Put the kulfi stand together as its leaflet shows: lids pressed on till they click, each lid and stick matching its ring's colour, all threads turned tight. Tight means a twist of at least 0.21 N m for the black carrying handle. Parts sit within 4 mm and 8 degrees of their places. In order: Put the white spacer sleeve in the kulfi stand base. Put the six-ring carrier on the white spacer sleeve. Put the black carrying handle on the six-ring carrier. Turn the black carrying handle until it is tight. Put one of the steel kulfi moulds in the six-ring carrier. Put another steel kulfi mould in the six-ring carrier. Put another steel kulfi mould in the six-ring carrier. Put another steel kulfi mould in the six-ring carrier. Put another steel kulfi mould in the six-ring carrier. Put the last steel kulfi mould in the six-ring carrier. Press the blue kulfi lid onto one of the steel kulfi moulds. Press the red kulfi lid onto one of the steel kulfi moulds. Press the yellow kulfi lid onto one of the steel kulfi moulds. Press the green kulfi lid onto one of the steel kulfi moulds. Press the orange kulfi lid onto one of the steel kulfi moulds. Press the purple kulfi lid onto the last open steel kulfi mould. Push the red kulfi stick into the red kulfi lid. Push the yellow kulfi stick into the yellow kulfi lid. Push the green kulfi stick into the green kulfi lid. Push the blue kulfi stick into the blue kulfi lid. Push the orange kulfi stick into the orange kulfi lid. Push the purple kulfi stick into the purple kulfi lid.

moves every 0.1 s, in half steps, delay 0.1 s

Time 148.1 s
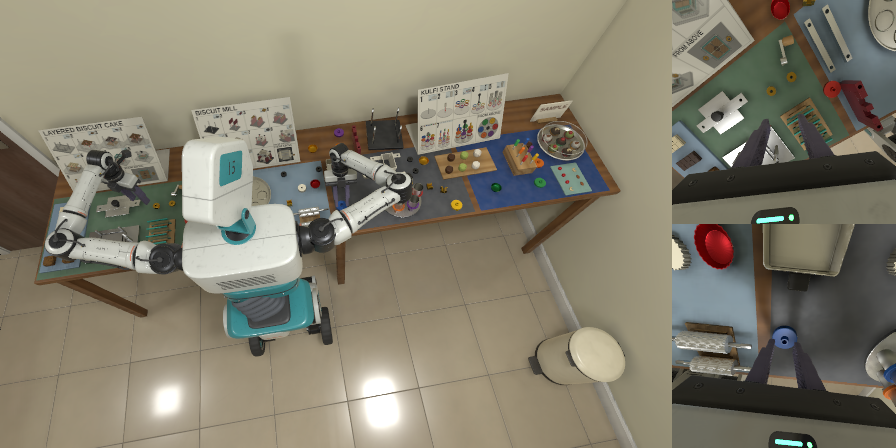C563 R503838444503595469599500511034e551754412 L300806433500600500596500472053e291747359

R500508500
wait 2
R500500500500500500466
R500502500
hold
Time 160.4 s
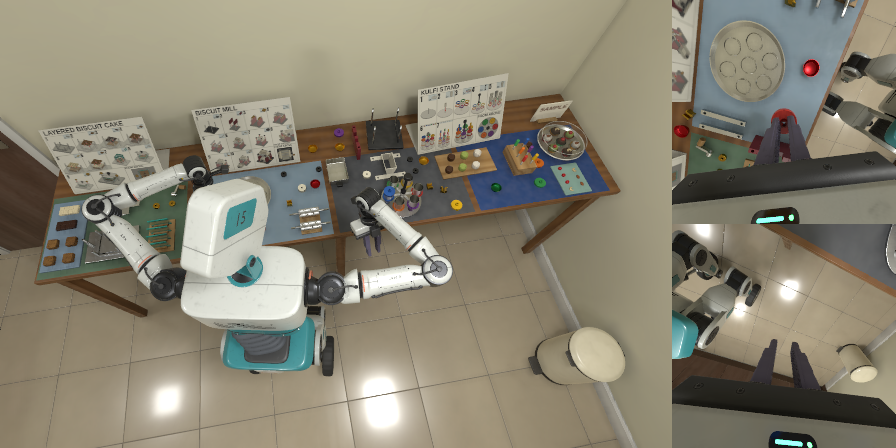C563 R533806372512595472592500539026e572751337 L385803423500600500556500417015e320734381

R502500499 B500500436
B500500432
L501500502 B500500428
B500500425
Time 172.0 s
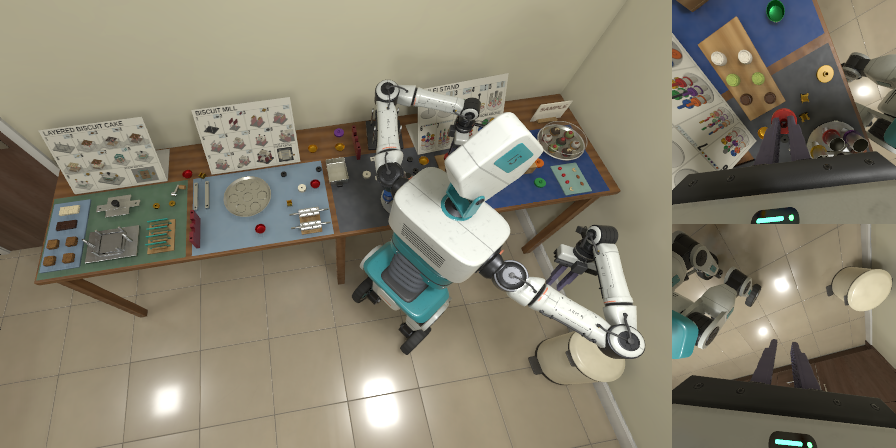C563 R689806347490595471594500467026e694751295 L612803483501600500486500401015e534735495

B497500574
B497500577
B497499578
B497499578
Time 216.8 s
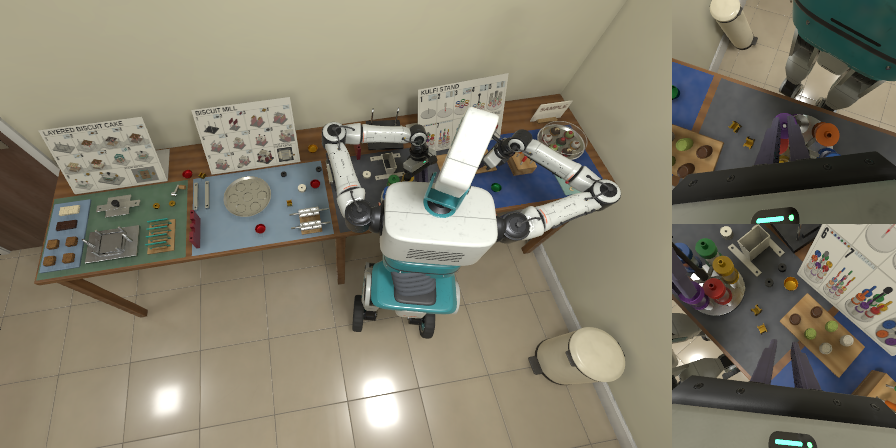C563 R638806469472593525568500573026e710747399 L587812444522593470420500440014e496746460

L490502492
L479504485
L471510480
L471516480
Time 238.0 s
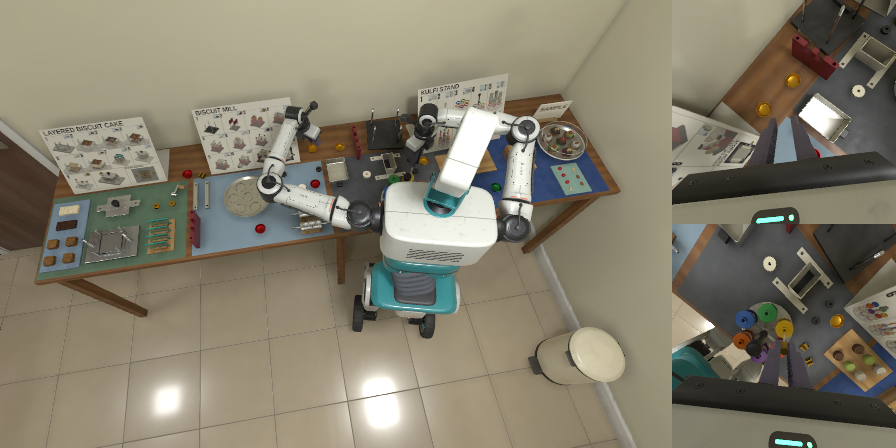C563 R577794466500600500571500570012e648723444 L475806505521593531583500444026e444751411

R492518510501500502500
R493520507
R498520504
R500528500
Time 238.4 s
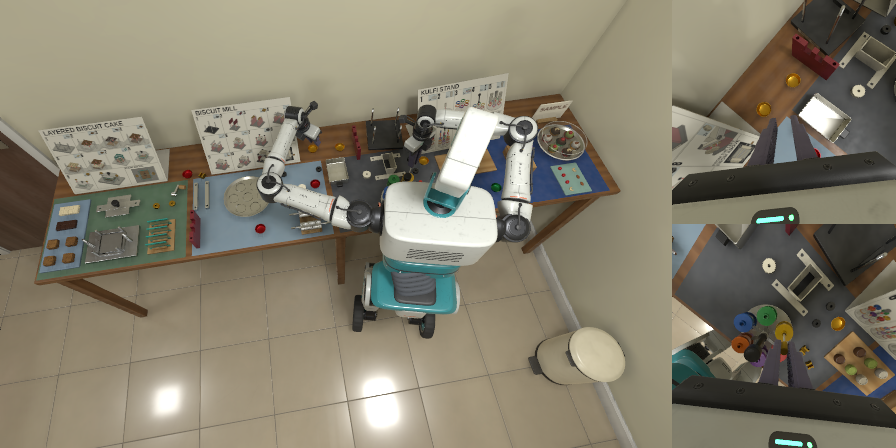C563 R575798467500600500571500570012e647725445 L475806505521593531583500444026e444751411

R500536500
R500546500
R500552500
R502552499
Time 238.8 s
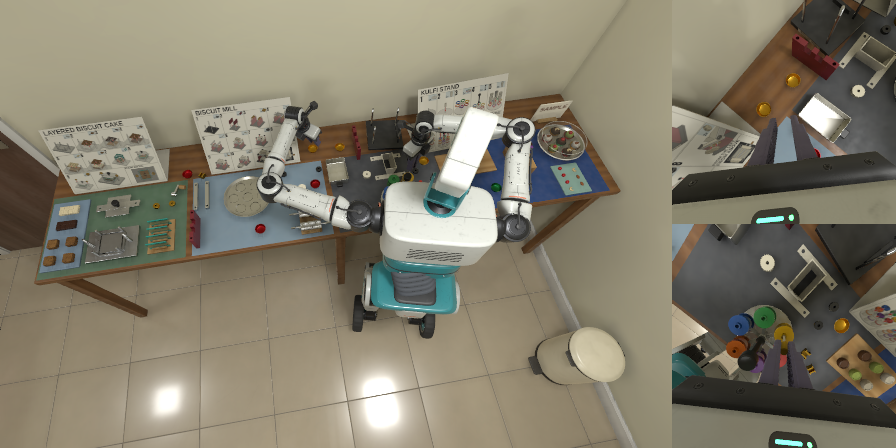C563 R576805468500600500572500570012e647728446 L475806505521593531583500444026e444751411

R500546500
R500532500
R500520500
R500510500
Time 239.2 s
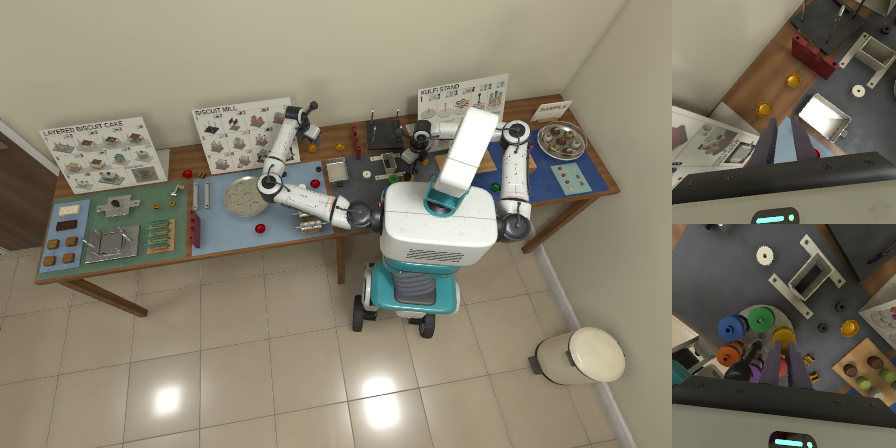C563 R576815467500600500571500570012e647732448 L475806505521593531583500444026e444751411

hold
hold
R500500500
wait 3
R500500500500500500514
hold
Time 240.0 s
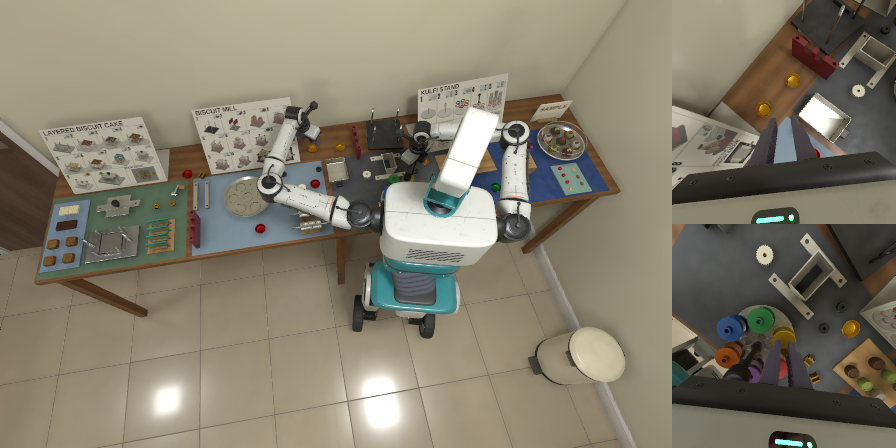C563 R576816467500600500571500570012e647733448 L475806505521593531583500444026e444751411

hold
hold
R500496500
R500484500
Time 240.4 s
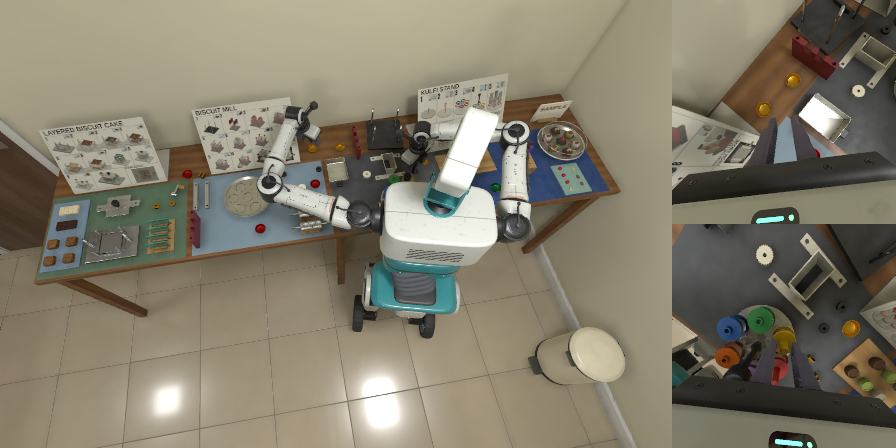C563 R576816467500600500571500570026e647733448 L475806505521593531583500444026e444751411

R503464501
R507438503500502500500
R525430510500508500506
R565446525501520502500
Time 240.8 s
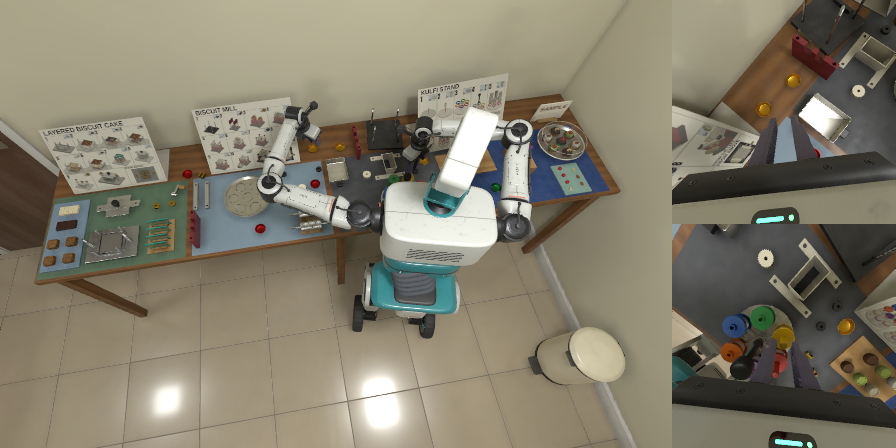C563 R577805468499600501572500569026e650727446 L475806505521593531583500444026e444751411

R599470537504530502500
R613490541504534502500
R616502543503534501500
R616506543503534501500
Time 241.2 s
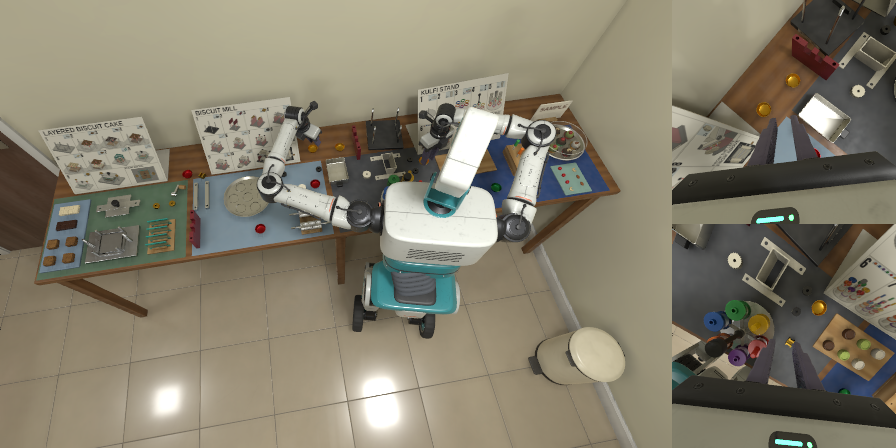C563 R595800475498600503584500554032e664726441 L475806505521593531583500444026e444751411

R616506543503534501500e569506464
R617506545503534501500e561504462
R617506545504536500500
R616506543504536500500
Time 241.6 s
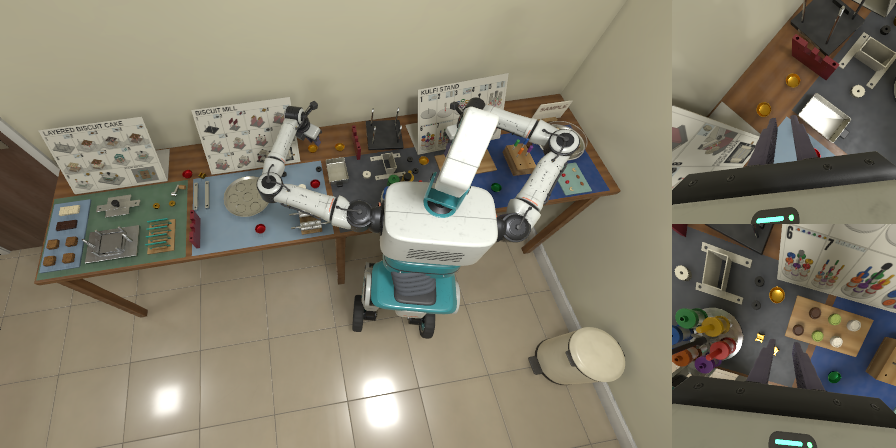C563 R624801485498600506596501527032e683729431 L475806505521593531583500444026e444751411

R616504543504534500500
R617506545504534500500
R617506545503534498500
R618506542503534498500
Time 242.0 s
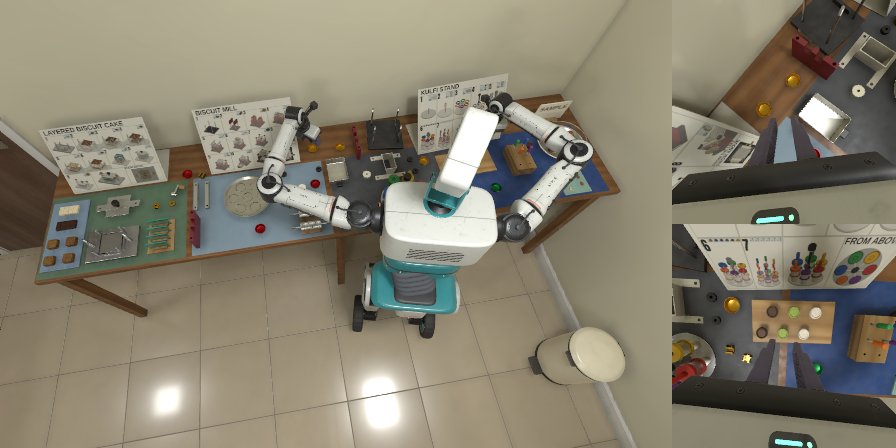C563 R650802495499600509600501500032e692733425 L475806505521593531583500444026e444751411

R618506542505534497500
R619504544505536497500e507508496
R616504543504536500500e499506503
R615504544505534497500
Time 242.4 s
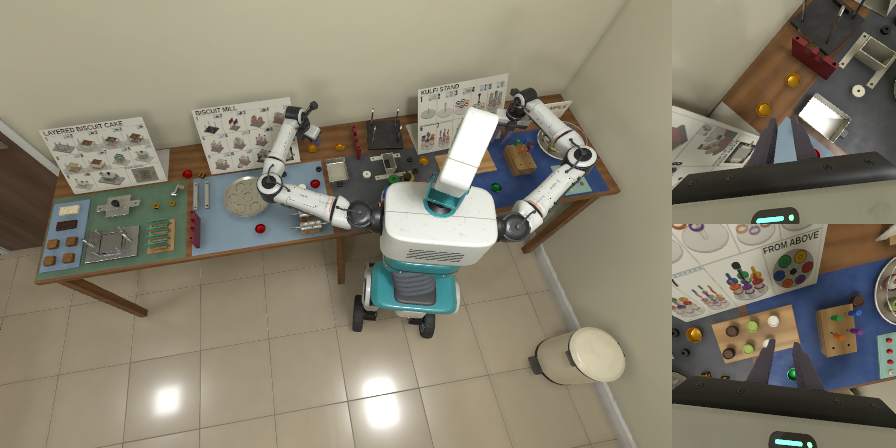C563 R674803503503599511597500477032e694735423 L475806505521593531583500444026e444751411

R611506542505532497500
R596508537505528497500
R572514528503522498500
R539522518502512496500
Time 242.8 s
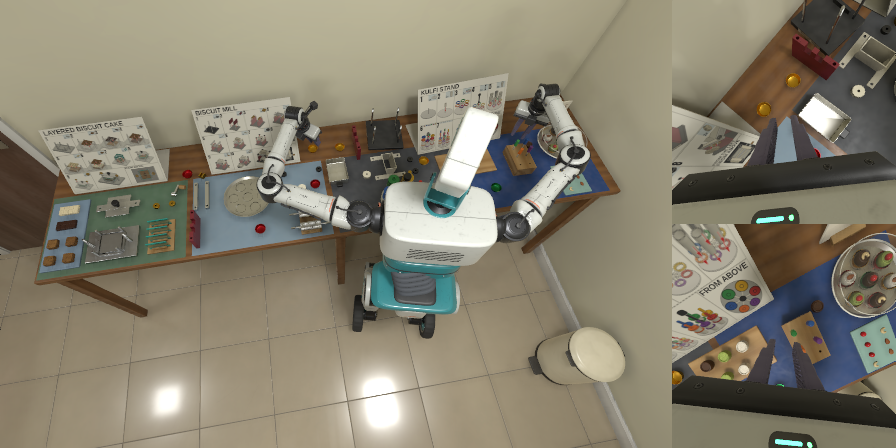C563 R700805512506599513588501452032e690740429 L475806505521593531583500444026e444751411

R512526509
R502518503
R500510500
R498506501
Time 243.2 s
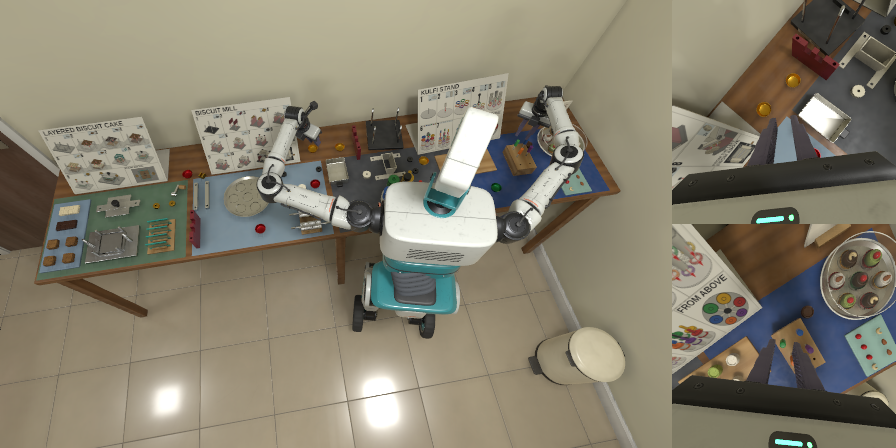C563 R703810513508599513586500449032e690742430 L475806505521593531583500444026e444751411

hold
hold
hold
hold
R499514498
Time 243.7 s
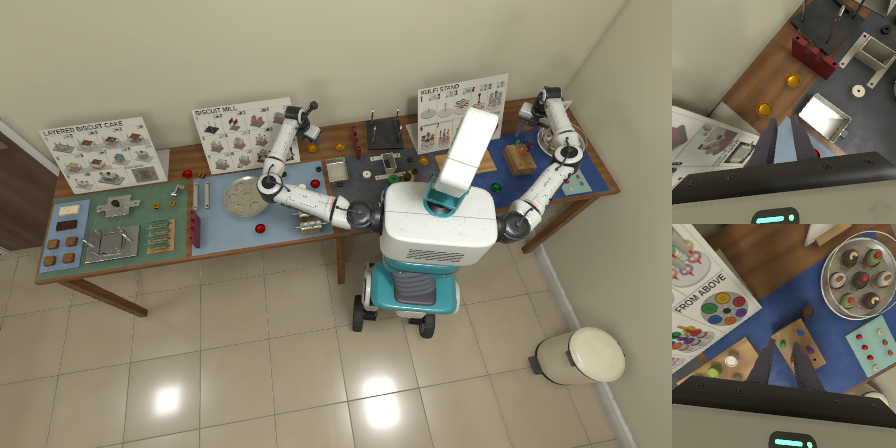C563 R703810513508599513586500449032e690742430 L475806505521593531583500444026e444751411

R499532498
R499546498
R500550500
R500540500
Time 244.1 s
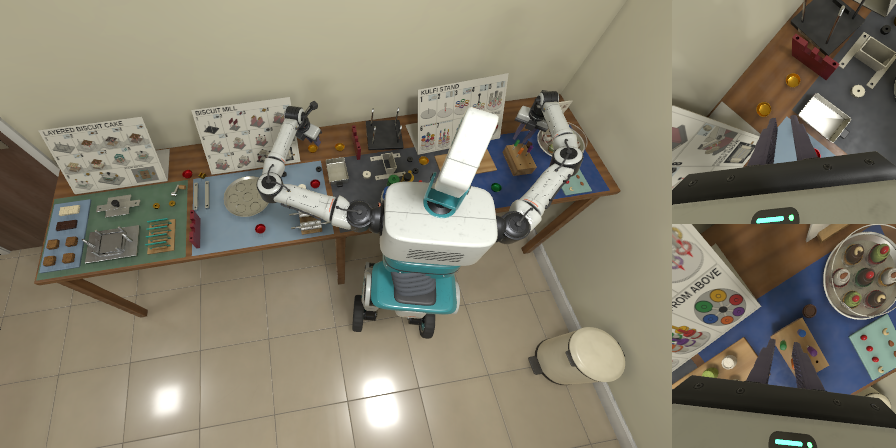C563 R703816513508599513586500449032e690744429 L475806505521593531583500444026e444751411

R500524500
hold
R500502500
hold
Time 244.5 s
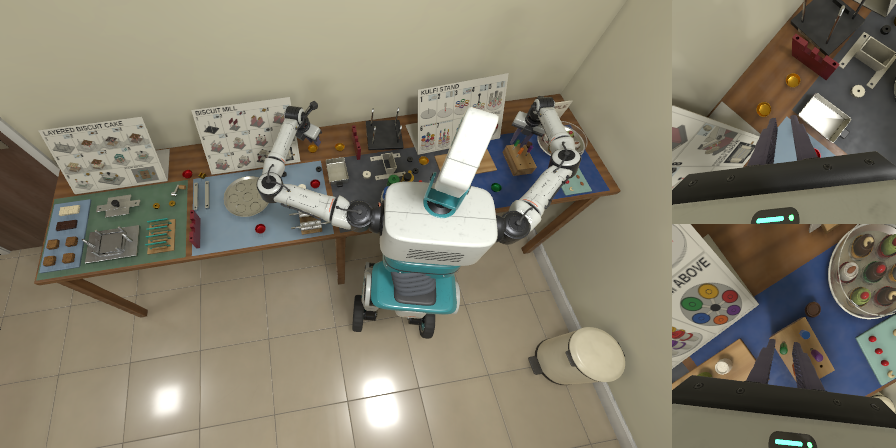C563 R703822513508599513586500449032e691747430 L475806505521593531583500444026e444751411

R500500500500500500468
hold
R500500500
hold
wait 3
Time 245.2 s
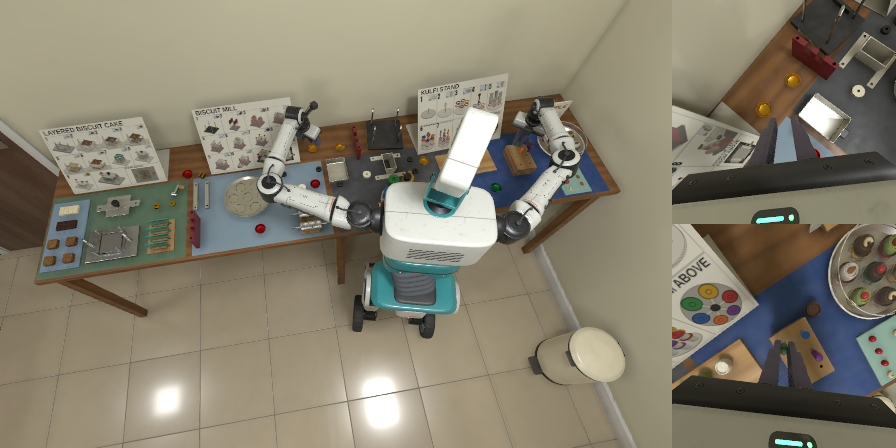C563 R703822513508599513586500449012e691747430 L475806505521593531583500444026e444751411

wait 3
R500486500
R500468500
R500440500
R496418498
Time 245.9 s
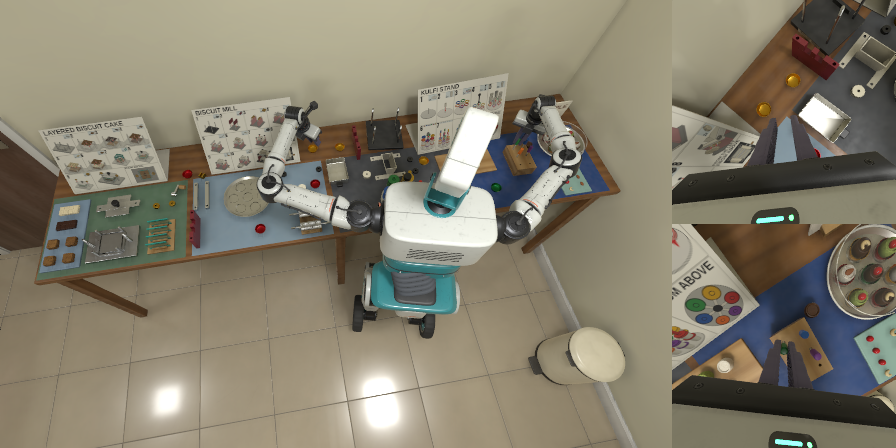C563 R703819513508599514586500449012e691746429 L475806505521593531583500444026e444751411

R479402492500494500500
R456398485500486500500
R425422474498476501500e507452477
R400454464498468501500
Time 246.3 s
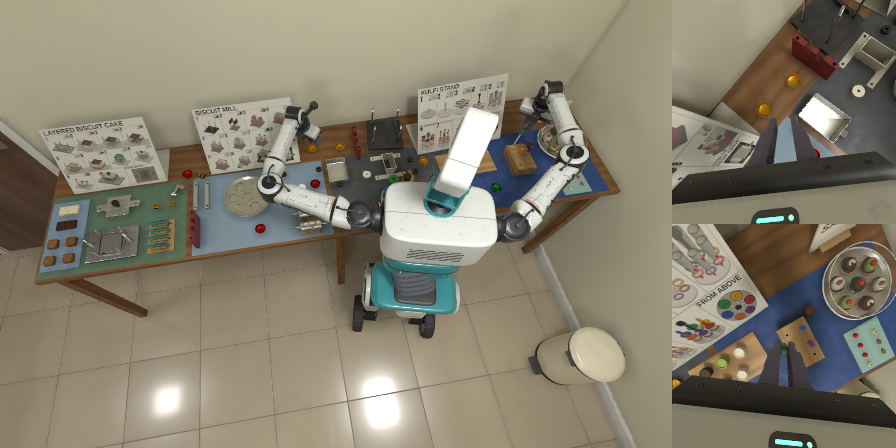C563 R698799512508599515589500454012e691737427 L475806505521593531583500444026e444751411

R387476459498462501500
R382484458498462501500
R378488458498462501500
R378488458499462503500
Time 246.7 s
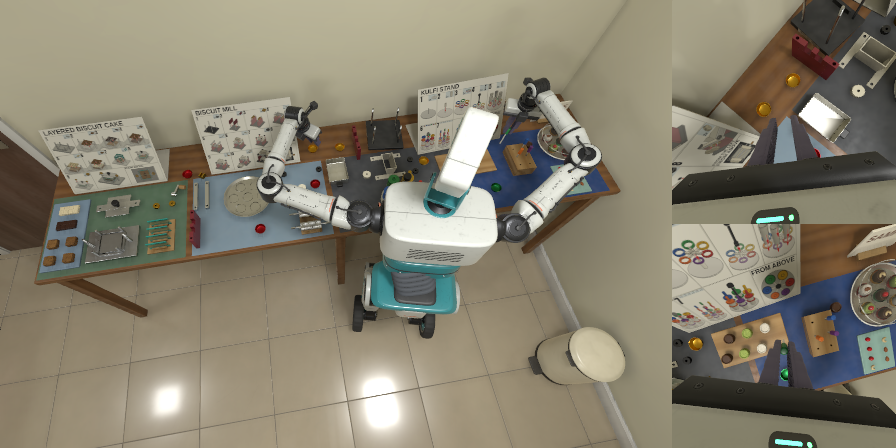C563 R671791502504599516598499482012e694730421 L475806505521593531583500444026e444751411

R379488457498460504500
R379488457498460501500e480480513
R376490457498462501500e473476517
R376490457498462501500
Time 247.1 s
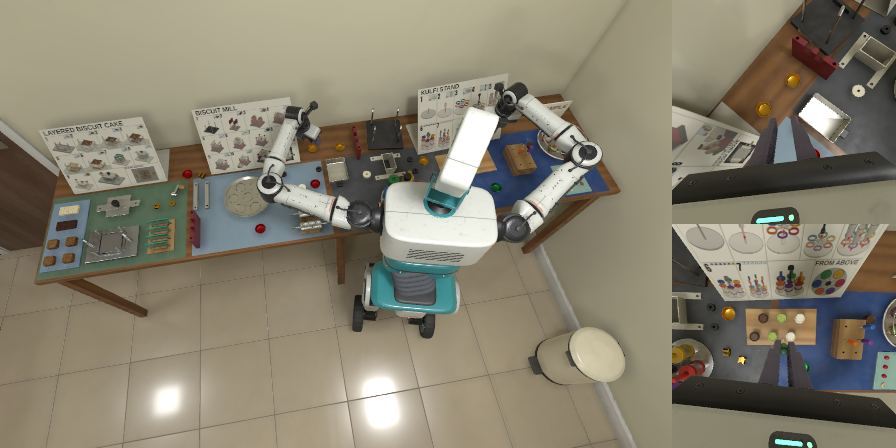C563 R644788493499599516599499512012e690726423 L475806505521593531583500444026e444751411

R379488457499460503500
R382488458499462503500
R381488456498462501500
R379488457498462501500e440480533
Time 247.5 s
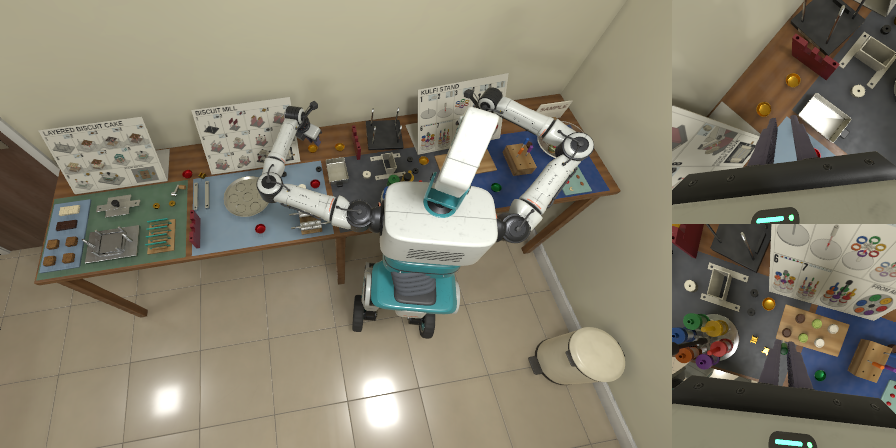C563 R618785484494599515592499540012e680722430 L475806505521593531583500444026e444751411

R379488457499462503500e436480530
R382486458501462502500e431482529
R382486458500462500500e424486529
R381488456498462501500e418490527
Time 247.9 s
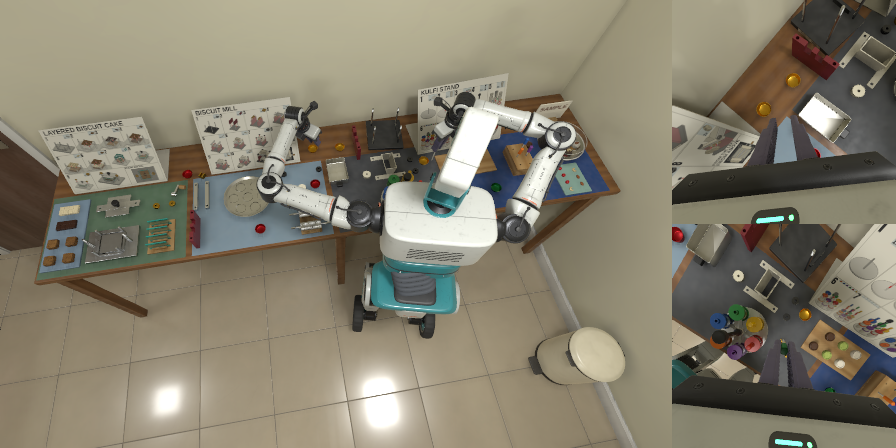C563 R591782474491599512576499565012e664718437 L475806505521593531583500444026e444751411

R384496457499462503500
R393506461501464502500
R421530471501474502500
R449552482499484503500
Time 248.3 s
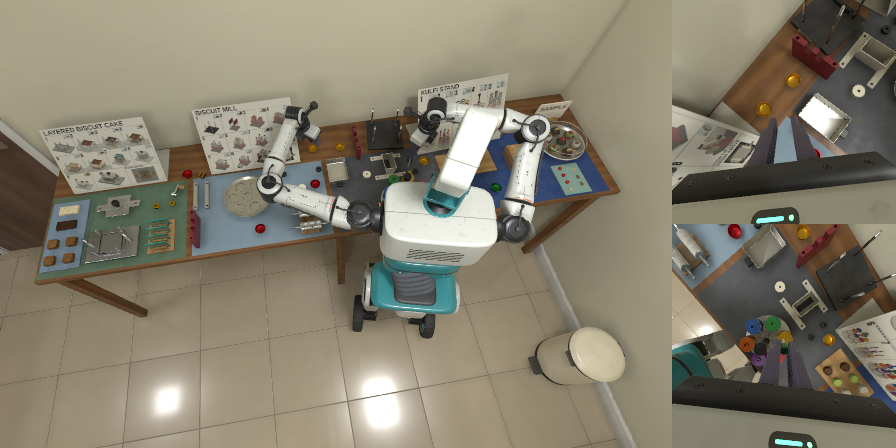C563 R567783466488599509555499583012e647718442 L475806505521593531583500444026e444751411

R476552491499492503500
R493538497
R500524500
R500514500
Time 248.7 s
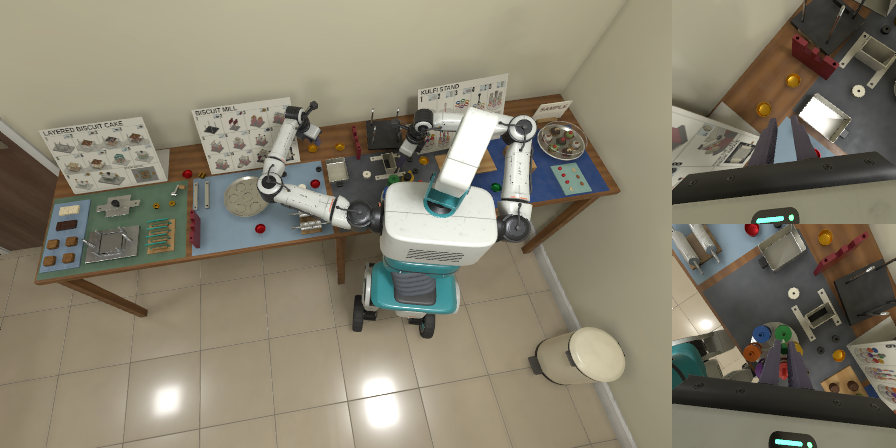C563 R562793464486599508551500586012e645722444 L475806505521593531583500444026e444751411

R501506502
hold
hold
R500500500
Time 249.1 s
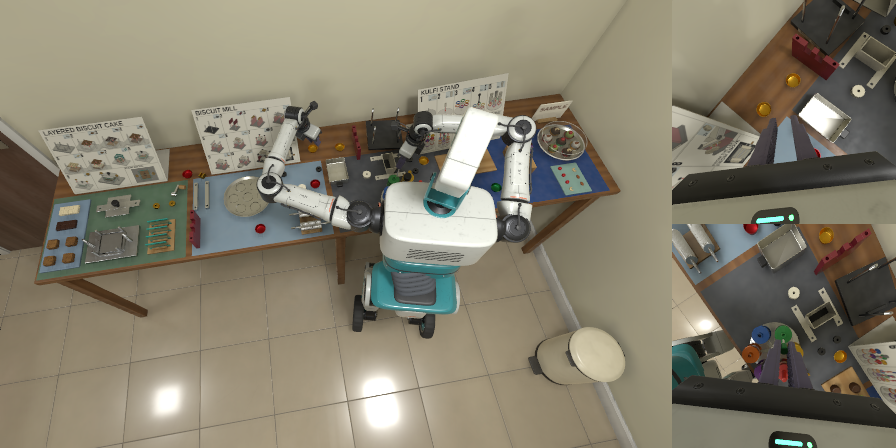C563 R562794464486599508551500586012e645723444 L475806505521593531583500444026e444751411

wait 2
R490504504499500498500
R484510508498500497500
R487518506
R495520503
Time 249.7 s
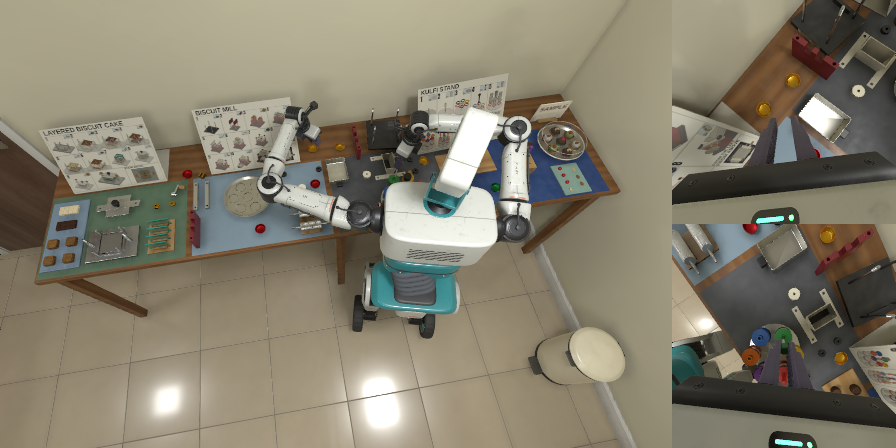C563 R560796465488599507551500586012e641724445 L475806505521593531583500444026e444751411

R498520501
R499520498
R499530498
R500542500
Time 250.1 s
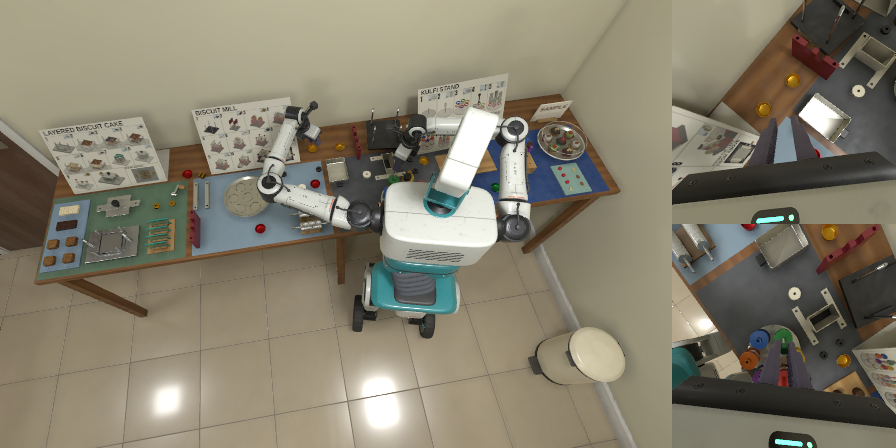C563 R559801465488599507551500586012e641726446 L475806505521593531583500444026e444751411

R501548502
R500548500
R500542500
R500536500
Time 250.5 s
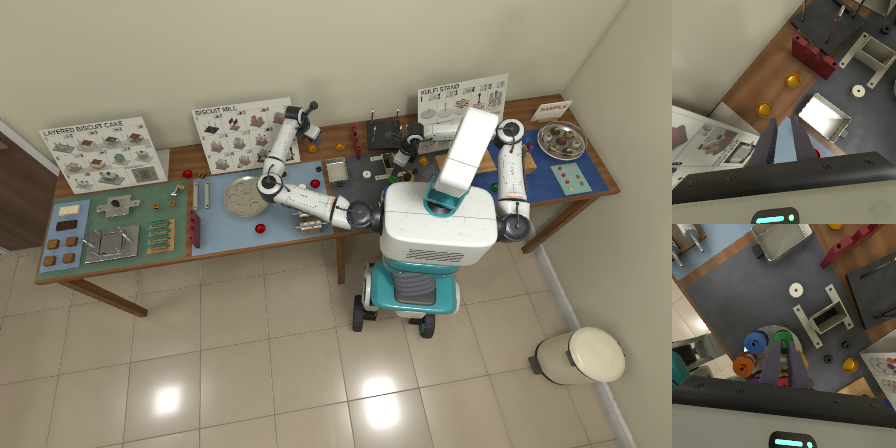C563 R560812465488599507551500586012e640731448 L475806505521593531583500444026e444751411

R500528500
R500518500
R500508500
hold
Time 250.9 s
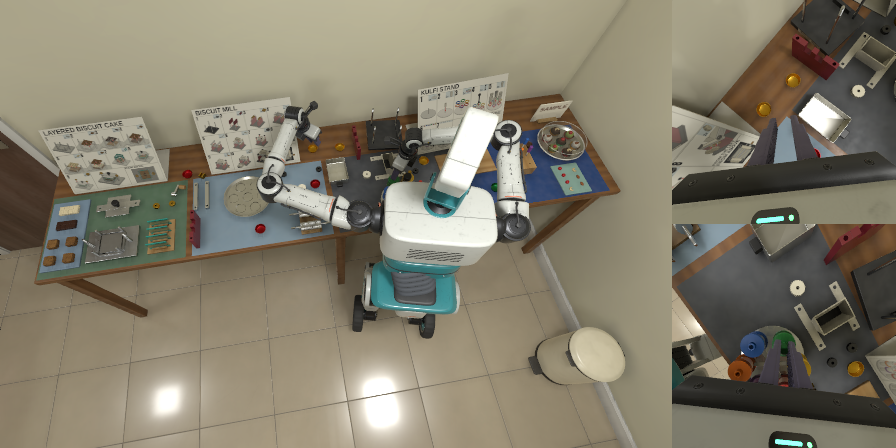C563 R559816465488599507551500586012e640733448 L475806505521593531583500444026e444751411

hold
hold
R500500500
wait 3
R500500500500500500514
hold
hold
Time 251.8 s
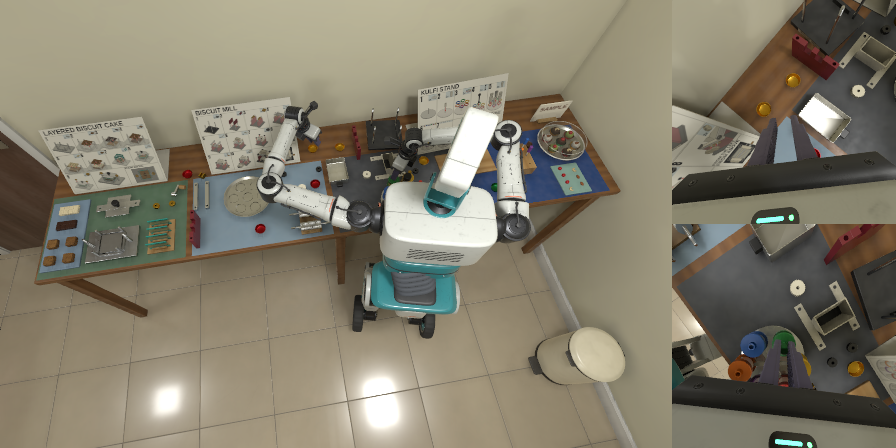C563 R559816465488599507551500586013e640733448 L475806505521593531583500444026e444751411

hold
R500496500
R501482502
R504460502
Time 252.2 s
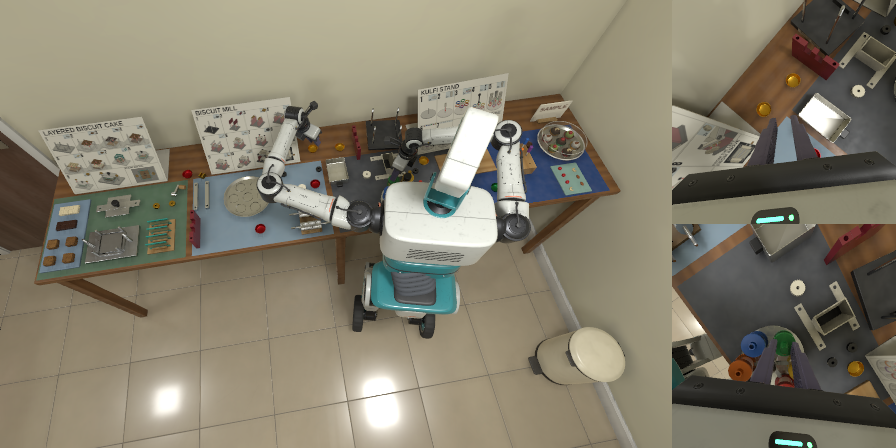C563 R559815465488599507551500586026e640733448 L475806505521593531583500444026e444751411

R512432504500502500500
R535424511500508500506
R577446525501520502500
R610476537501528502500
